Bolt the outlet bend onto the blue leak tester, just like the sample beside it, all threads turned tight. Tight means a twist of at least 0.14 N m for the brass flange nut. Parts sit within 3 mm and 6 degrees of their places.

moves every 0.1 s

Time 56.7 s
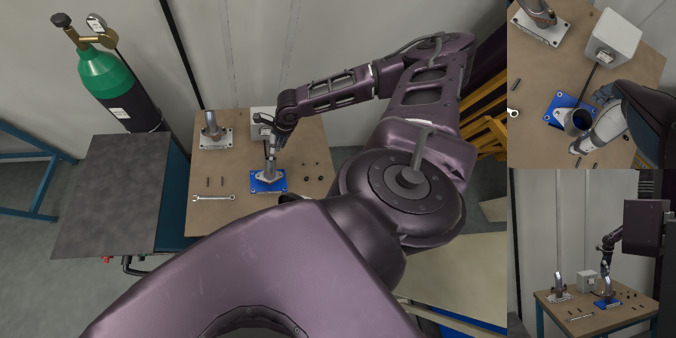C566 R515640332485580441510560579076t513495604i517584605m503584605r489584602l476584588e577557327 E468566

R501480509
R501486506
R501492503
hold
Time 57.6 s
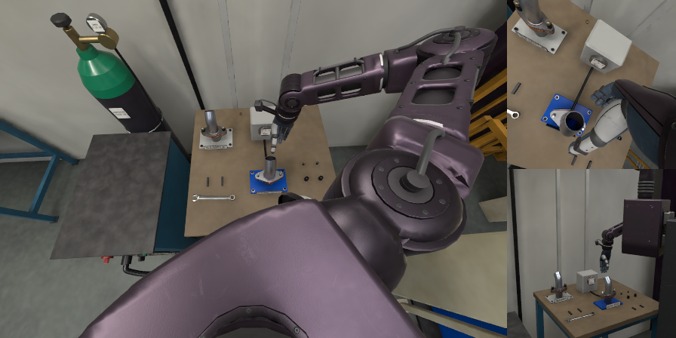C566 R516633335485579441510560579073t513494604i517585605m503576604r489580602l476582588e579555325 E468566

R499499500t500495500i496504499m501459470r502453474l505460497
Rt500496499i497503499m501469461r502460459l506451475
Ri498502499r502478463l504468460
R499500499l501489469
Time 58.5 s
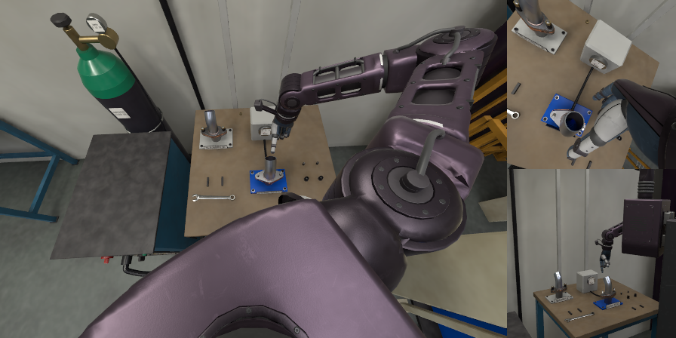C566 R516633335485579441510560579057t513491604i513585605m505537563r491534557l482533550e579555325 E468566

R505497498503498502500t500516501i500488500
R510496497506496504500t500512500i500490499
R514495496508495506500t500509499i500490499
R519494495509494508500t500513500i500487500
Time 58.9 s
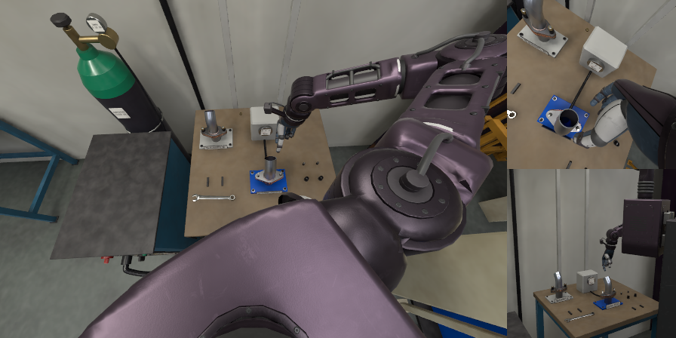C566 R521632334483583447502554584031t513509604i513569605m505537563r491534556l482533550e585554320 E468566

R522493494510493510500t500513500i500487500
R523494494511492511500t500507500i500494500m500500499r500500499l500500499
R523496494510492511500t500498500i499500500l500499500
R522501494509493511500t500502500i500498500
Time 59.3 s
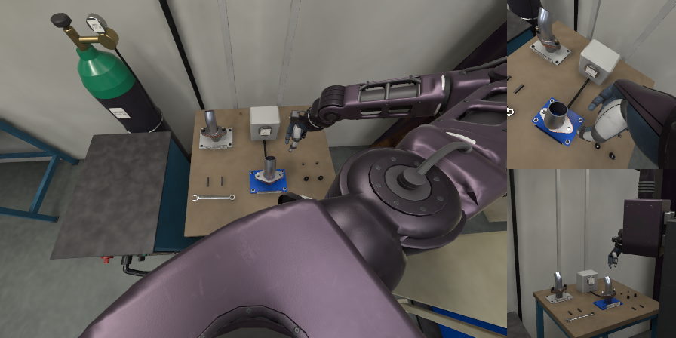C566 R529630333475587457485541590020t513516605i513561605m506537562r491534555l482533550e597551306 E468566

R523506495509493512500t501516496i502484496m500500499r500500499l500500499
R523513495508494512500t500501500i500499500m499500500l500500499
R522518495508495512500t500508498i500493498e508496483
R517517496506496510500t499495502i499507502m500500501r500500501l500500501e504497492
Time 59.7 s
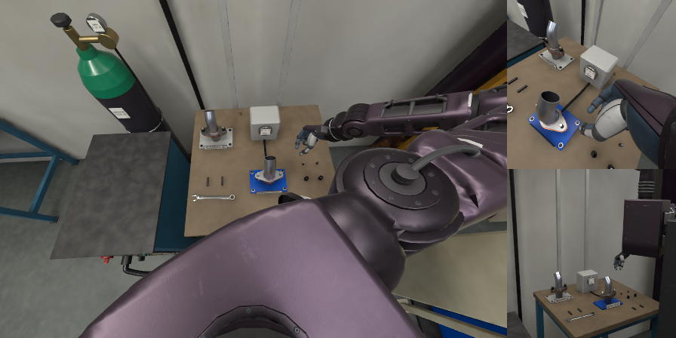C566 R538635331464586464472527592007t513525603i513553604m505537562r491534555l482532549e602548296 E468566

R511513498504498506500e501499499
R506510499502499504500e498499504
R503509497501498503500t500498500
R503508498501498503500
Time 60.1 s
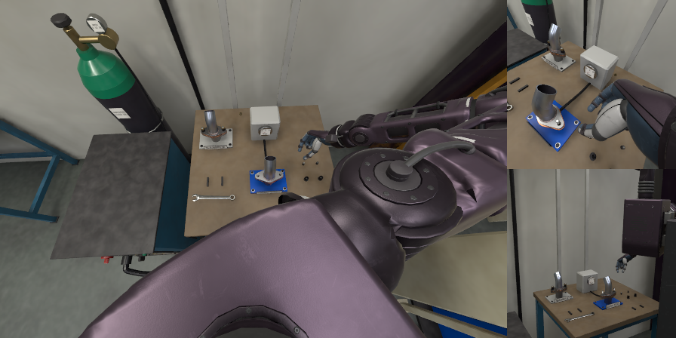C566 R542640331460585465468522592014t512521605i513558605m505537562r491534556l482533550e602548297 E468566

R505509501502500502500
R508510503503501501500
R505509500503499502500
R506518496502497506500e489504522
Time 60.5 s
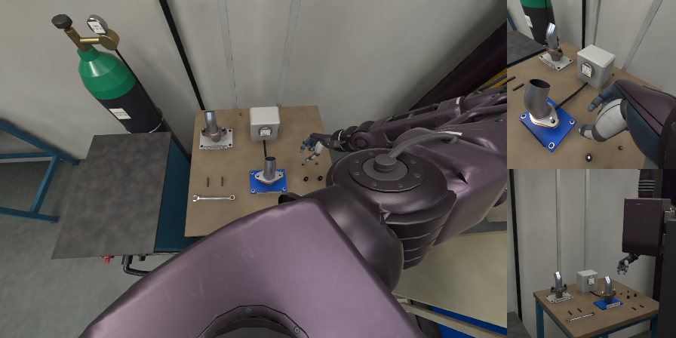C566 R544645332457585469467517593014t512520605i513558605m505537562r491534556l482533550e600549301 E468566

R512532494502496511500e487520523
R518543494503496513500e485537521
R522545495504496512500e483544518
R523543496504497511500e486550507
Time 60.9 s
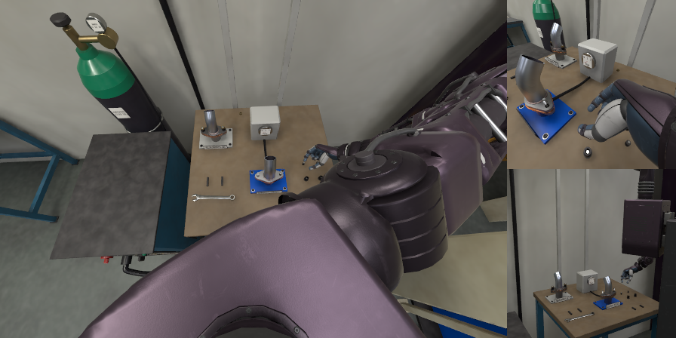C566 R552659330445578469459508591014t512520605i513558605m505537562r491534556l482533550e594558309 E468566

R523540496503497510500e487553498
R524534495502498509500
R523527497501499507500
R518518500
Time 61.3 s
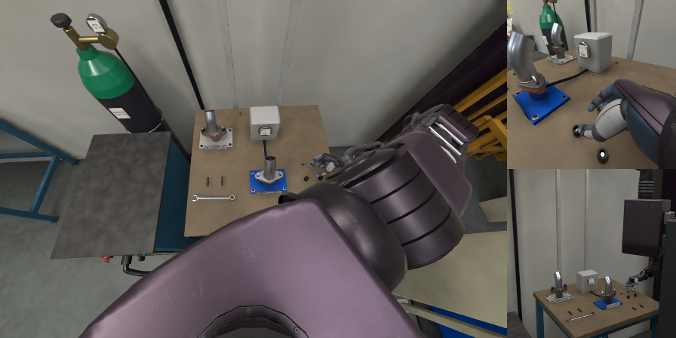C566 R561672329437571469457501590014t512520605i513558605m505537562r491534556l482533550e588578308 E468566

R513511500500500501500
R508505500
hold
hold
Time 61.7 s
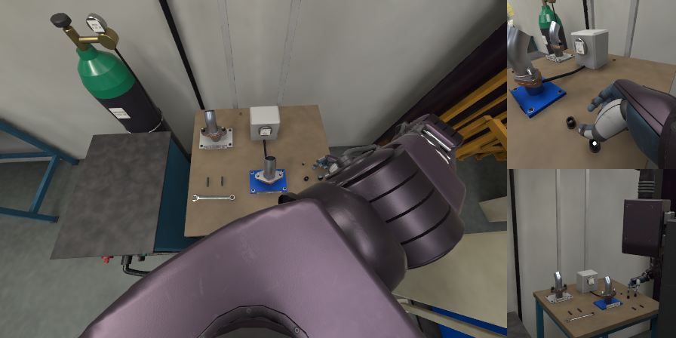C566 R564674329437571469457501590014t512520605i513558605m505537562r491534556l482533550e587583307 E468566

R499500500
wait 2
R494502498
R488504495501500501500
R483507493
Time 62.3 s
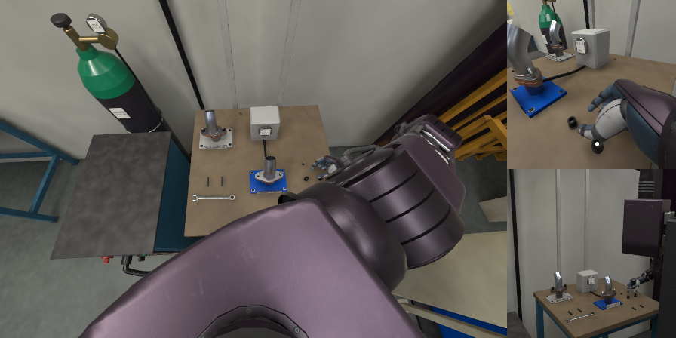C566 R562675328436571469457500590014t512520605i513558605m505537562r491534556l482533550e586584307 E468566

R482509492500499500500
R484511494500499500500
R488511496
R492509497
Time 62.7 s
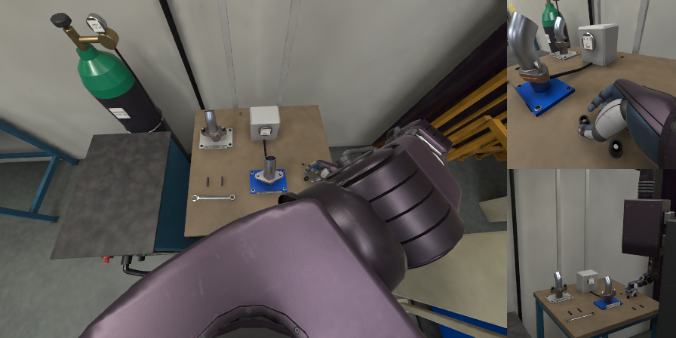C566 R556679326436570469456500590014t512520605i513558605m505537562r491534556l482533550e584587306 E468566

R495507498
R496504498
R498501499
hold
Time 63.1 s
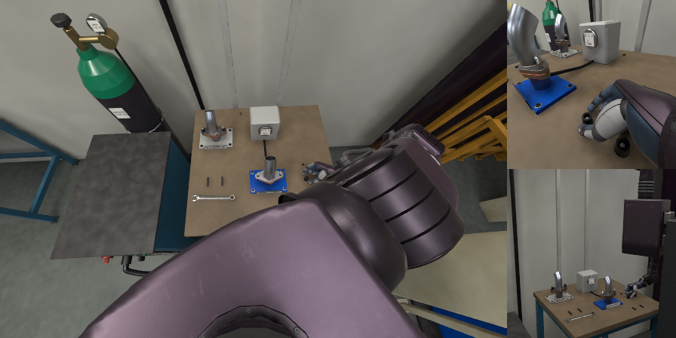C566 R555681325436570469456500590014t512520605i513558605m505537562r491534556l482533550e583589305 E468566

hold
R500499499t500506500i500495500
hold
Ri500495500
Rt500505500i500495500
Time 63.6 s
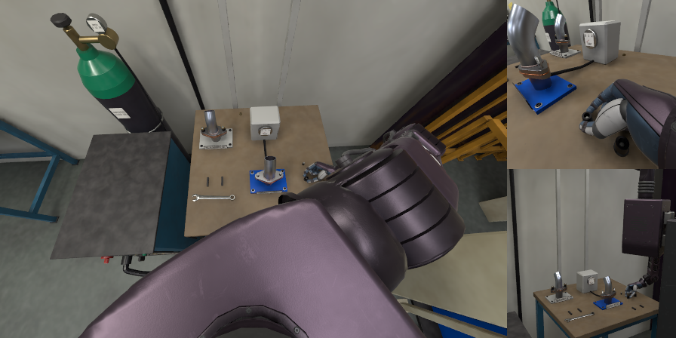C566 R555681325436570469456500590006t513526605i513553605m505537562r491534556l482533550e583589305 E468566

Rt500504500i500495500
Rt500505500i500494500
Rt501504499i501495499
Rt501508497i502491497m500500498r500500498l501500498
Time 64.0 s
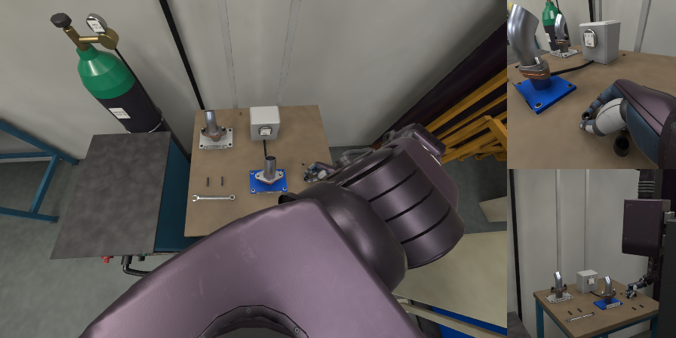C566 R555681325436570469456500590004t513527605i513551606m505537562r491534556l482533550e584589305 E468566

Rt501512495i502488495m500500497
R499499500r500500497
R499496500t501514496i502487496m500500497l501500498
R499492500r500500498
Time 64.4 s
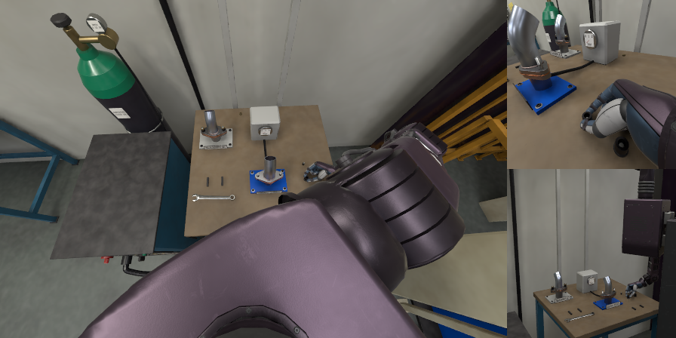C566 R555680325436571469456500590003t512528604i513551606m505537559r492534553l483533548e584588306 E468566

R499487500m500500497r500500498l501500498
R499483500
R499483500i502487495m500500497r500500498l500500498
R499486499
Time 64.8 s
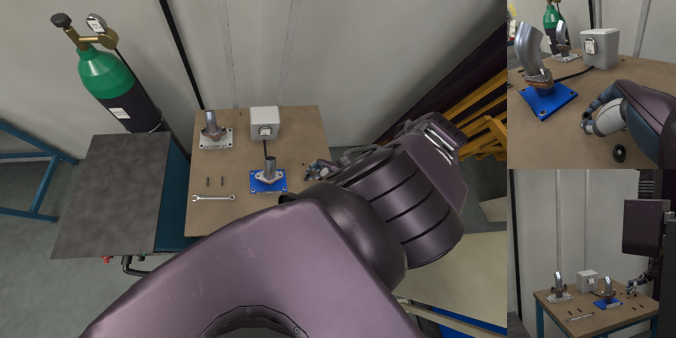C566 R555674325436571469456500590003t512528605i514550606m505537555r492533551l483533545e587582307 E468566

R499492499m500500498r500500498l500500498
R499496500
Rt502513496m500501498r500501498l500501499
hold
hold
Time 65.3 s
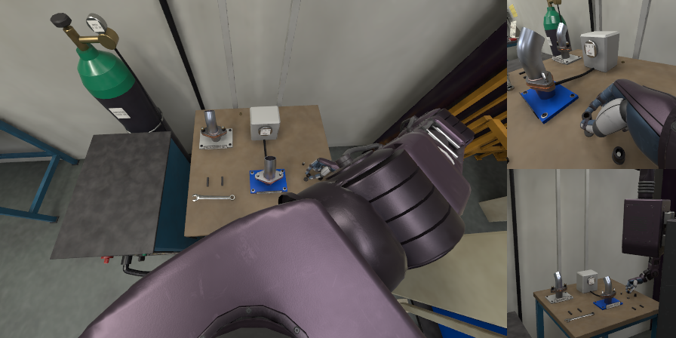C566 R555673325436571469456500590003t512528605i514550606m505538553r492534548l482533544e588580307 E468566

R492496499
R485491499500501500500
R478484498500503500500
R472477498500506500500t503513496r500501499l500501499
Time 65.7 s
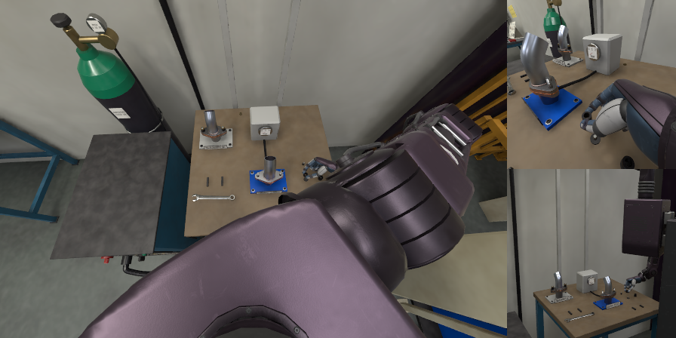C566 R551670325436571470457499590003t512528605i514550606m505538553r492534548l482534544e590576308 E468566

R467468497500509500500
R465463496500512500500
R464466496499512500500
R464473496499510500500r499501500
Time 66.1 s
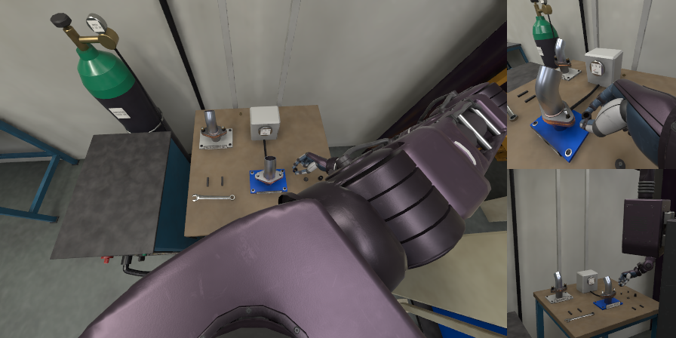C566 R537657324432571480471500596003t513528605i514550606m505538553r492535547l482535543e593565308 E468566

R467485497499506500500
R472497498
R481505498500501501500
R490508499
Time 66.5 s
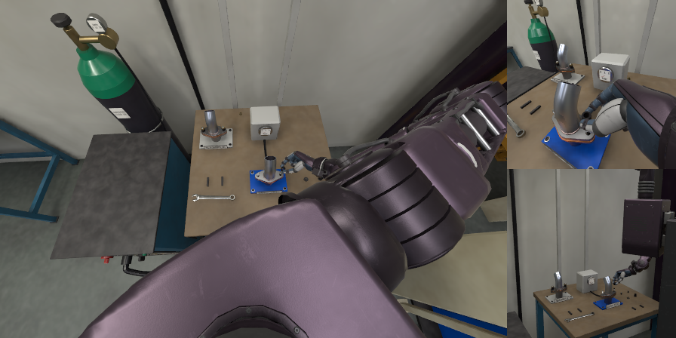C566 R527654323431571483476501597003t513528605i514550606m505538553r491536547l482535543e593566309 E468566

R497506500
hold
hold
R499500499
hold
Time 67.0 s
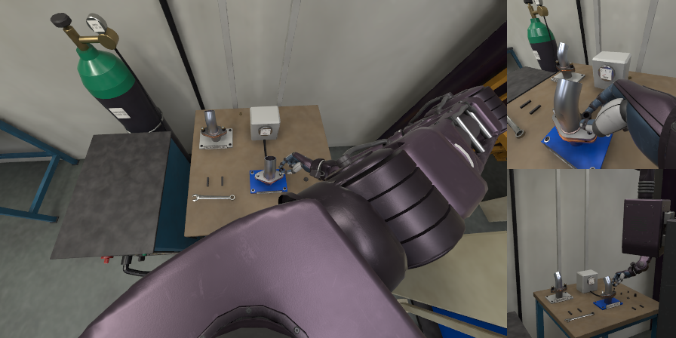C566 R526656323431570483477500597003t513528605i514550606m505538553r491536547l482535543e592568308 E468566

R499502499
R499504499501500499500
R499505500
R498505500
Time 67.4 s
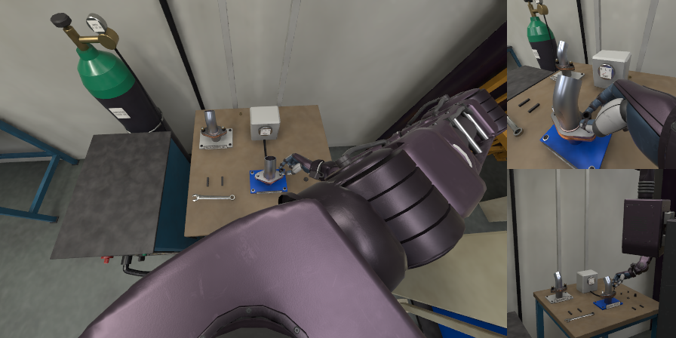C566 R526657323431571484477500597003t513528605i514550606m505538553r491536547l482535543e592569308 E468566

R498504500
R499503500t503513496
R499503500
R499504499
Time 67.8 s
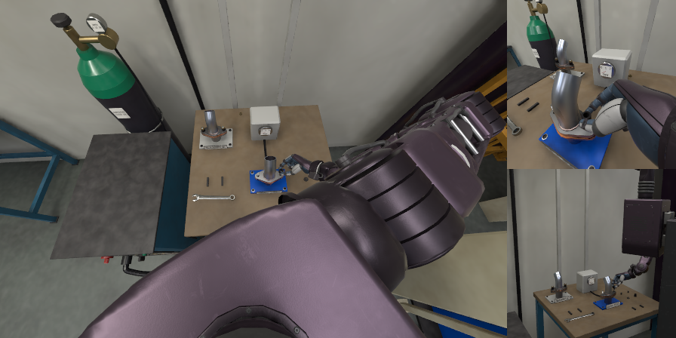C566 R526659323431571484477500597003t514528605i514550606m505538553r491536547l482535543e592570308 E468566

R499503499
hold
hold
R498503500
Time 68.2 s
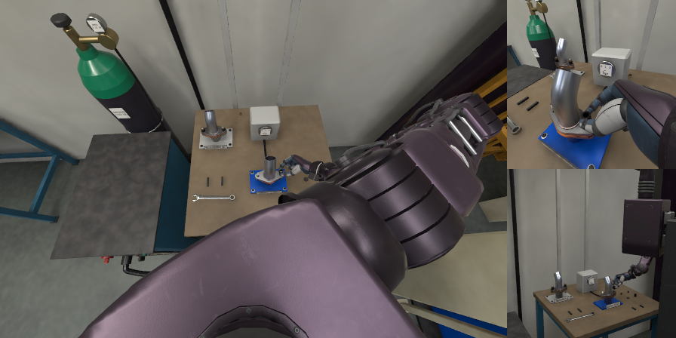C566 R526659323431571484477500597003t514528605i514550606m505538553r491536547l482535543e591571308 E468566

R498505500
R499508500
R498509499e495507503
R498508499
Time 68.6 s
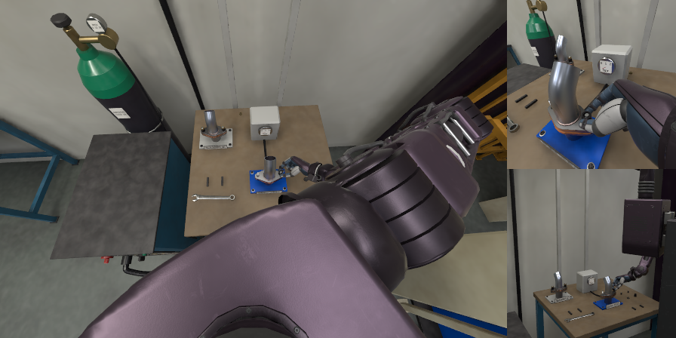C566 R526663323431571484477500597003t514528605i514550606m505538553r491536547l482535543e590573308 E468566

R498506500
R498504500
R499503500
hold
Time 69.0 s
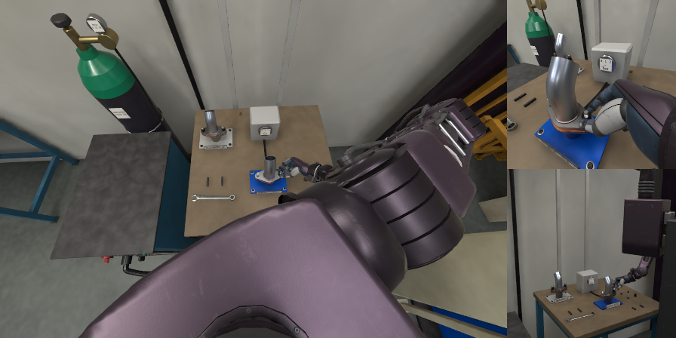C566 R526664323431571484477500597003t514528605i514550606m505538553r491536547l482535543e589575309 E468566

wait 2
Rt501510497i501491497
Rt500503499i500497499
Rt500499500i500501500
Rt500497500i500503500
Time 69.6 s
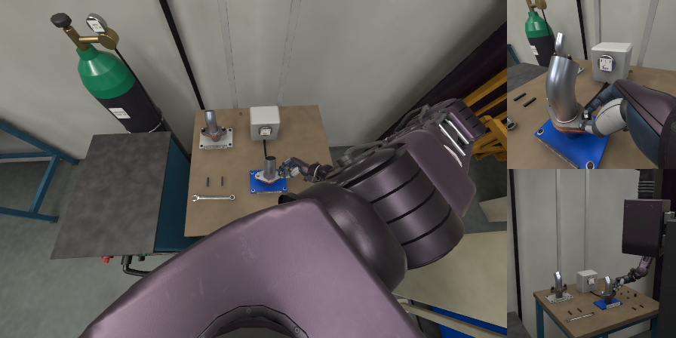C566 R526664323431571484477500597006t514526605i514552606m505538553r491536547l482535543e589575309 E468566

Rt500495500i500505500
Rt499493500i499507500m500499504r500500501l500500502
Rt499495500i499505500m500500505r500498505l500499503
Rt499498500m500500505r500499504l501498505
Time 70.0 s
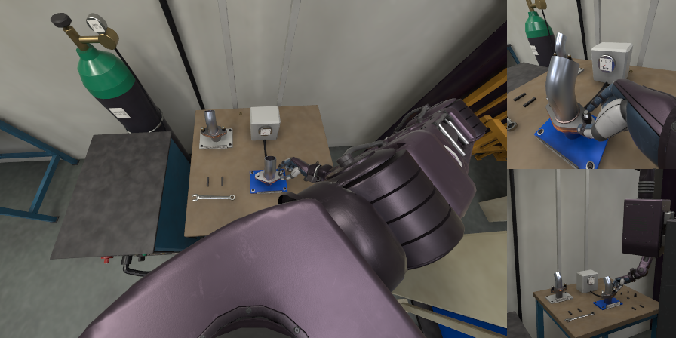C566 R526664323431571484477500597015t513520605i513558606m506537557r491534550l482534545e589575309 E468566

Rm500500505l500499503
Rm500499504r500500502l500500503
Rm500500502
Rm500500502r500500502l501499502
R499499499l501500501
R500496500r500500502l501500501
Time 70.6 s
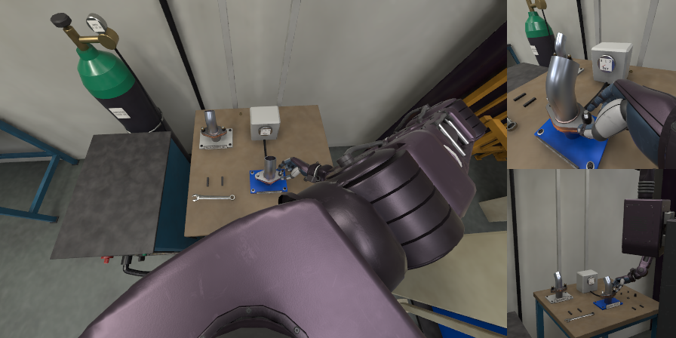C566 R526664323431571484477500597015t513520605i513559606m506537562r491534554l482533549e589575309 E468566

R502493500
R506489501
R509485502
R513481503
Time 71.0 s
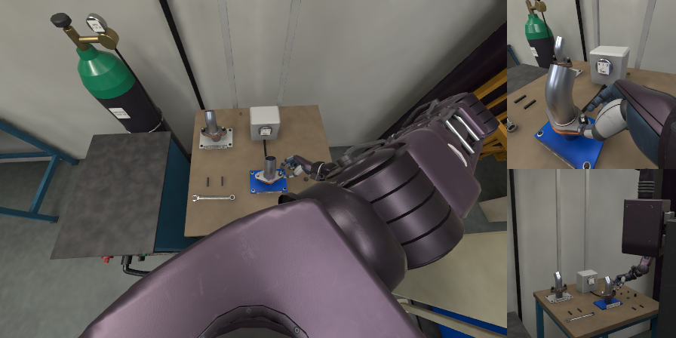C566 R529660324431571484477500597015t513520605i513559606m506537562r491534555l482533550e591571309 E468566

R514481503
R512485502
R508490502
R504495501
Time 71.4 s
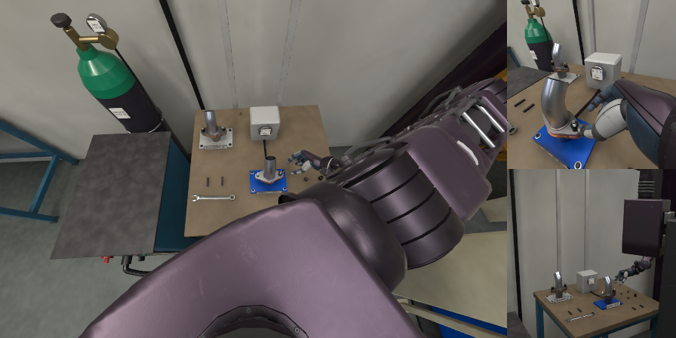C566 R534654325431571484477500597015t513520605i513559606m506537562r491534555l482533550e593563309 E468566

hold
hold
hold
R500500500500497499500
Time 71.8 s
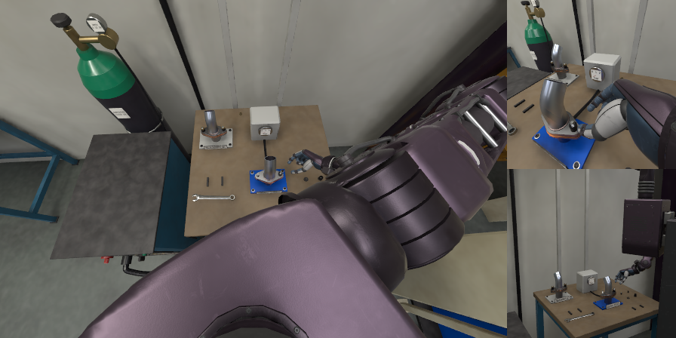C566 R534654325431571483476500597015t513520605i513559606m506537562r491534555l482533550e594563308 E468566

R502501501500494499500
R504503502501490498500
R506504503501486498500
R508505504501483497500
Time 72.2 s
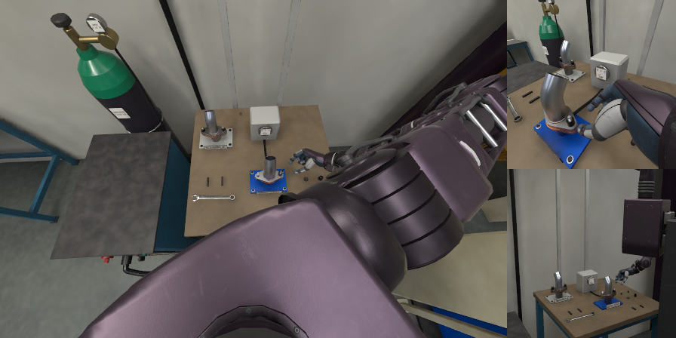C566 R537655326436573474462500592015t513520605i513559606m506537562r491534555l482533550e594562309 E468566

R510506504501481496500
R511507504502480496500
R511506503502480497500
R510506503502479497500
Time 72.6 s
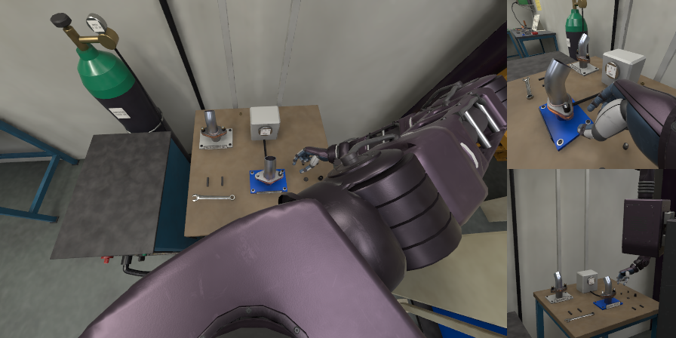C566 R542658327449576460438500579015t513520605i513559606m506537562r491534555l482533550e592564310 E468566

R510506503502479496500
R510507503503479496500
R510506502503480497500
R510506502503480498500
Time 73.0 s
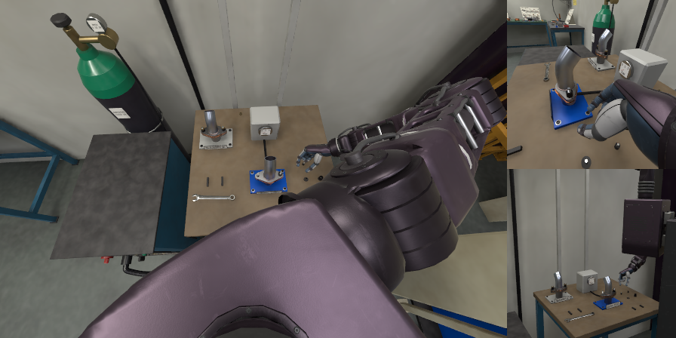C566 R547661328465580451419500558015t513520605i513559606m506537562r491534555l482533550e590566312 E468566

R510506502503479498500
R510506503503479498500
R510506503503480498500
R510507503503480498500
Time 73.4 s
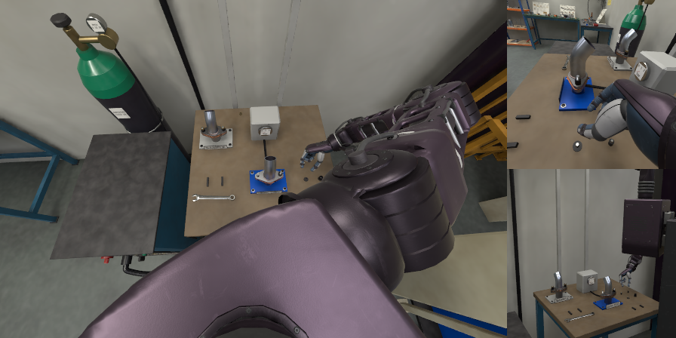C566 R552663329481583447406500533015t513520605i513559606m506537562r491534555l482533550e586571315 E468566

R510506502504479498500
R510506502504479499500
R510506502504480499500
R510506502504480499500
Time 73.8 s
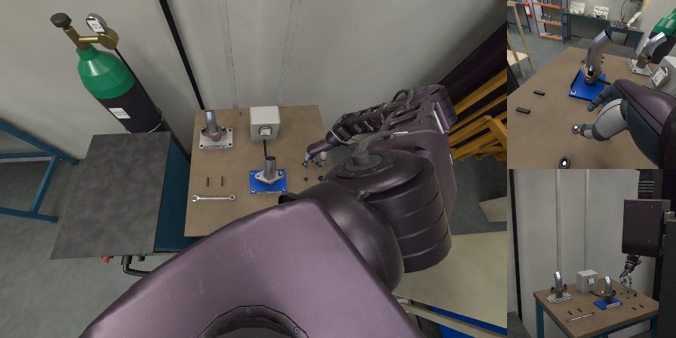C566 R556666330495585448400500509015t513520605i513559606m506537562r491534555l482533550e582575317 E468566

R510506502503480500500
R510506502503480500500
R510506501504480500500
R509506501504480500500
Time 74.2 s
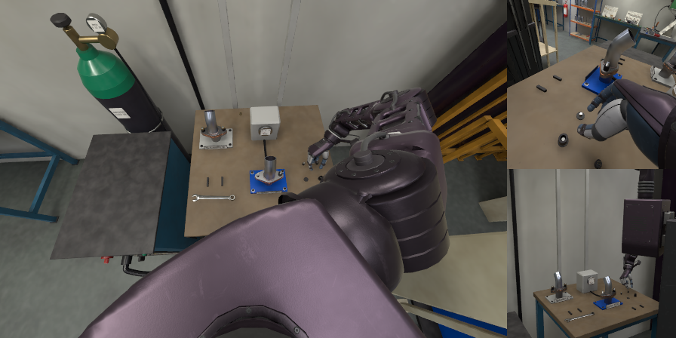C566 R562669331511588454403500477015t513520605i513559606m506537562r491534555l482533550e577579320 E468566

R508505501503482500500
R507504501502486500500
R506503500502489501500
R504502500502492501500
